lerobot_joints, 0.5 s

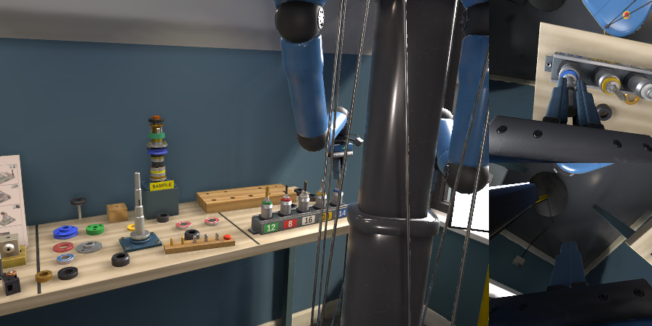R joints 4 -7 122 0 -115 1, 378 -237 182, 0 0 -100, 8 100 0, 0. L joints -18 25 77 6 -106 56, 535 41 162, -11 -8 -99, -59 81 1, 13. Torso joints 826. Base. Camera -923 202 548, 96 14 -24, 14 -99 2
{"right_j1.pos": 4.0, "right_j2.pos": -6.7, "right_j3.pos": 121.6, "right_j4.pos": -0.1, "right_j5.pos": -114.8, "right_j6.pos": 0.8, "right_grip.pos": 0, "left_j1.pos": -18.2, "left_j2.pos": 24.9, "left_j3.pos": 76.6, "left_j4.pos": 6.4, "left_j5.pos": -106.2, "left_j6.pos": 55.8, "left_grip.pos": 14, "t1.pos": 825.6, "forward.pos": 0.0, "left.pos": 0.0, "turn_left.pos": 0.0}

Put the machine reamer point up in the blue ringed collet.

{"right_j1.pos": 4.0, "right_j2.pos": -6.7, "right_j3.pos": 121.6, "right_j4.pos": -0.1, "right_j5.pos": -114.8, "right_j6.pos": 0.9, "right_grip.pos": 0, "left_j1.pos": -18.1, "left_j2.pos": 24.6, "left_j3.pos": 70.9, "left_j4.pos": 6.2, "left_j5.pos": -100.2, "left_j6.pos": 55.1, "left_grip.pos": 0, "t1.pos": 825.6, "forward.pos": -0.1, "left.pos": -0.1, "turn_left.pos": 0.0}
